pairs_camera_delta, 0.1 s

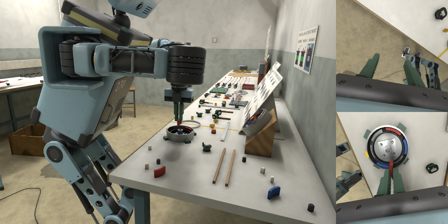R 44 25 929, 0 96 27, 95 9 -31, 8. L 43 -177 1375, -1 96 28, -3 28 -96, 58. Base. Camera 385, 0 -96 -28

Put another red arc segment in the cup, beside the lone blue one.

R: position x=-26 y=-3 z=+40 rotation rx=+0.0 ry=+2.2 rz=+0.6 grip=-8 | base forward=+0 left=+0 turn_left=+0.0
